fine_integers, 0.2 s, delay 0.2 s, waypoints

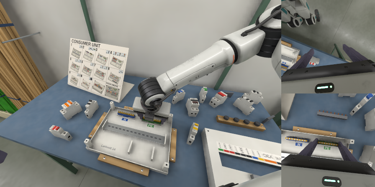R 437 -173 28, 29 -19 -94, -55 -84 0, 89. L 359 354 162, 0 0 -100, 0 100 0, 128. Base. Camera 149 -25 473, 71 -23 -66, -30 -95 0
43744,-17303,2780,28702,-8558,5090,8881,35860,35359,16222,-6,31408,-2,12800,0,0,0

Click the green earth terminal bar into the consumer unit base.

43858,-17251,3141,28759,-8584,4994,7941,35945,35299,16340,-3,31415,1,12800,0,-1,-1
